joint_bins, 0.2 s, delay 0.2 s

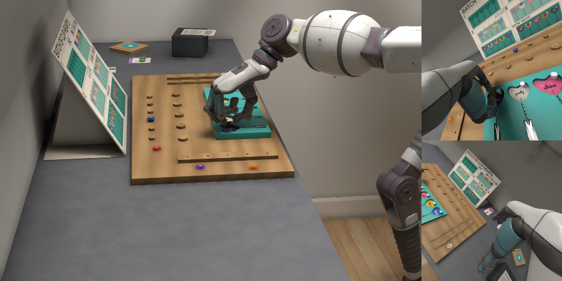R joints 26 143 -35 123 -22 7 153, 537 -546 283, 0 0 -100, 100 0 0, 119, tips 21 -14 152, 30 130 154, 6 130 155. L joints 99 31 -90 105 34 -71 75, 753 -22 48, 6 -1 -100, -99 13 -6, 7, tips 24 -37 134, 27 -74 136, 9 -55 82. Torso joints 441. Camera 1542 1374 696, -43 -81 -40, -88 47 0

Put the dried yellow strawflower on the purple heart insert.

128 128 128 128 128 128 128 255 128 128 128 128 128 128 128 128 128 126 128 128 127 126 129 128 0 128 128 128 128 128 128 128 128 128 128
